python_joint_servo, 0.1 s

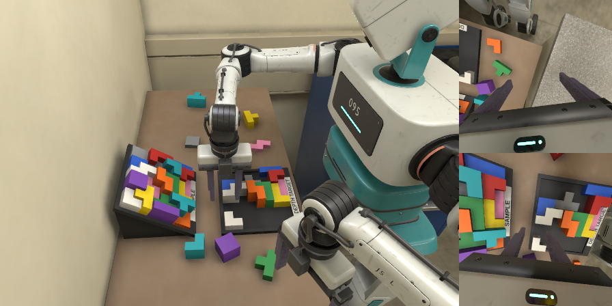R joints 84 21 -85 99 85 -94 -6, 428 -44 71, 0 0 -100, -99 11 0, 55. L joints 96 72 -85 131 99 -97 80, 329 282 139, 0 0 -100, -34 94 0, 128. Torso joints 378. Base. Camera 526 560 778, -13 -73 -67, -99 17 1
right.servo_j([1.469, 0.361, -1.490, 1.724, 1.487, -1.632, -0.108])
right.gripper.move(0.055)
left.servo_j([1.682, 1.254, -1.480, 2.294, 1.727, -1.697, 1.401])
left.gripper.move(0.128)
torso.move(0.378)
base.move(0.000, 0.000, 0.000)

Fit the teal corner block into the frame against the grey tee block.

right.servo_j([1.474, 0.239, -1.489, 1.546, 1.473, -1.626, -0.161])
right.gripper.move(0.052)
left.servo_j([1.682, 1.255, -1.480, 2.294, 1.727, -1.696, 1.401])
